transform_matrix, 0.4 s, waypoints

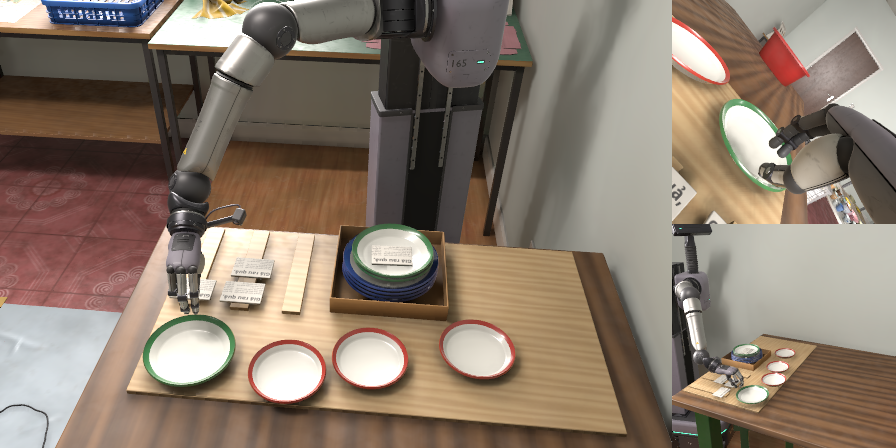R 487 -561 61, 42 -5 -91, 90 -12 42, 16, tips 13 25 105, 20 53 105, 5 54 106, -8 34 56. Base. Camera 1228 -450 796, -77 13 -62, 16 99 1
matrix: 0.133 0.900 0.416 0.487 0.991 -0.122 -0.054 -0.561 0.002 0.420 -0.908 0.061; gripper: 0.016; thumb: 0.013 0.025 0.105; index: 0.020 0.053 0.105; middle: 0.005 0.054 0.106; ring: -0.008 0.034 0.056
base: 0.000 0.000 0.000

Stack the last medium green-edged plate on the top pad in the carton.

matrix: 0.134 0.900 0.415 0.489 0.991 -0.122 -0.054 -0.561 0.002 0.419 -0.908 0.027; ring: -0.008 0.033 0.055
